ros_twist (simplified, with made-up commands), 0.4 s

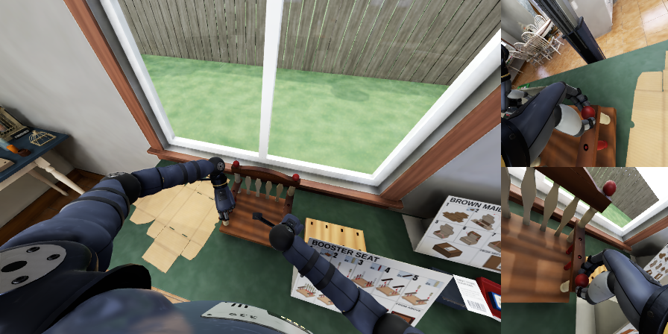R 413 -52 174, 0 1 -100, 92 -40 0, 23, tips 14 27 124, 24 64 125, 6 65 126, -11 43 56, -22 42 51. L 423 218 175, 1 -1 -100, 85 52 0, 22, tips 19 -28 124, 23 -66 125, 5 -64 124, -10 -43 56, -22 -41 51. Base. Head 14 49. Camera 127 19 877, 63 16 -76, 25 -97 0

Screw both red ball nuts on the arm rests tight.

right_twist: {linear: {x: 0.001, y: 0.000, z: -0.001}, angular: {x: -0.01, y: -0.01, z: -0.13}}
right_gripper: {position: 0.009}
right_thumb: {thumb_x: 0.003, thumb_y: 0.002, thumb_z: -0.002}
right_index: {index_x: 0.000, index_y: 0.002, index_z: 0.000}
right_middle: {middle_x: 0.000, middle_y: 0.000, middle_z: 0.000}
right_ring: {ring_x: -0.001, ring_y: -0.002, ring_z: 0.006}
right_little: {little_x: 0.001, little_y: -0.001, little_z: 0.003}
left_twist: {linear: {x: 0.000, y: 0.001, z: 0.001}, angular: {x: 0.00, y: 0.00, z: -0.12}}
left_gripper: {position: 0.007}
left_thumb: {thumb_x: -0.007, thumb_y: -0.003, thumb_z: -0.001}
left_index: {index_x: 0.000, index_y: 0.000, index_z: 0.000}
left_middle: {middle_x: 0.000, middle_y: -0.003, middle_z: 0.001}
left_ring: {ring_x: 0.000, ring_y: 0.000, ring_z: 0.000}
left_little: {little_x: 0.000, little_y: 0.000, little_z: 0.000}
cmd_vel: {linear: {x: 0.000, y: 0.000}, angular: {z: 0.000}}
head: {pan: 0.00, tilt: 0.00}
